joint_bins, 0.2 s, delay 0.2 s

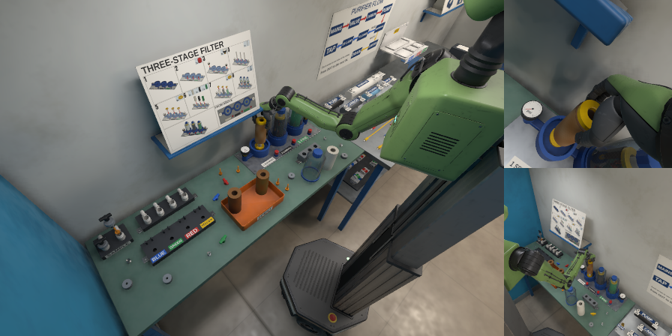R joints 23 9 78 -66 14, 618 -248 191, 0 0 -100, 97 -25 0, 49, tips 15 14 124, 24 78 126, 6 78 125, -10 42 56. Torso joints 936. Base. Camera 242 649 1010, 27 -58 -77, -89 -46 3

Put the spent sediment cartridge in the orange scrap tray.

136 129 146 102 129 91 128 128 128 128 128 128 128 128 128 128 128 128 128 128 128 128
